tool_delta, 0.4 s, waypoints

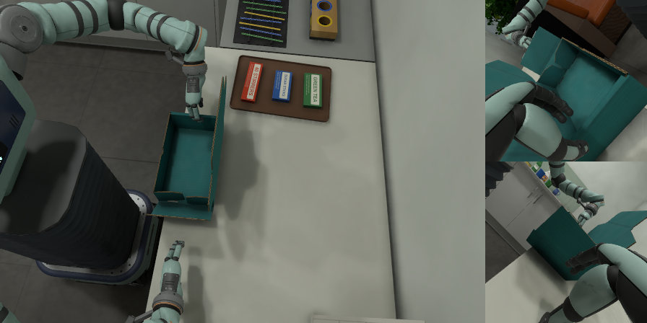R -135 873 129, 4 91 41, 8 -41 91, 81, tips 14 -10 103, 17 87 105, 3 83 105. L -98 844 547, 19 98 -4, 9 3 100, 35, tips 13 -15 104, 18 -64 106, 3 -63 105. Base. Camera 941, 3 91 42, 100 -3 0

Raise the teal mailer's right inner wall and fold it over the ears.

R501504501500500500486t499511501i500490500m500495500 L503500512500500500489t500495500i500507499m500505500 B500500500
